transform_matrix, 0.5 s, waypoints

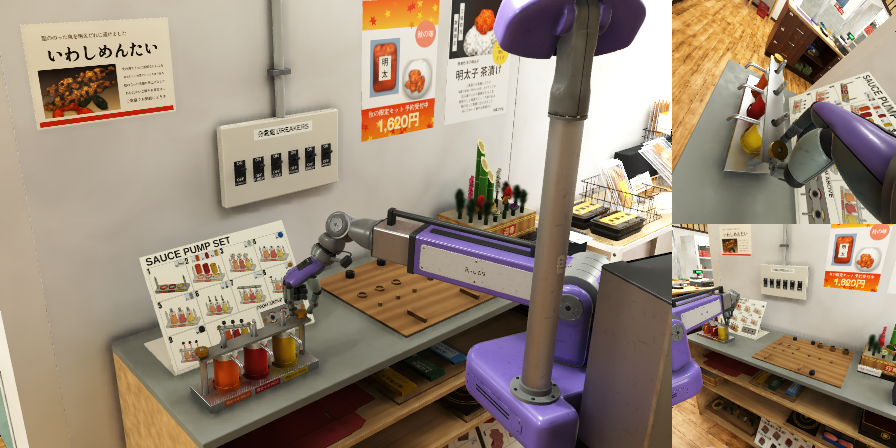R 508 431 145, -1 0 -100, 13 99 0, 11, tips 15 26 122, 15 68 123, 6 36 87, -8 31 78, -18 32 70. Base. Camera -859 899 925, 86 -35 -36, -38 -92 0
matrix: -0.991 0.132 -0.007 0.508 0.133 0.991 0.000 0.431 0.007 -0.001 -1.000 0.145; gripper: 0.011; thumb: 0.015 0.026 0.122; index: 0.015 0.068 0.123; middle: 0.006 0.036 0.087; ring: -0.008 0.031 0.078; little: -0.018 0.032 0.070
base: 0.000 0.000 0.000

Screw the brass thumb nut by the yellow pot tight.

matrix: -0.546 0.838 -0.005 0.509 0.838 0.546 -0.004 0.431 -0.001 -0.007 -1.000 0.145; gripper: 0.000; thumb: 0.018 0.051 0.113; index: 0.019 0.045 0.117; middle: 0.006 0.033 0.081; ring: -0.008 0.030 0.072; little: -0.016 0.031 0.064
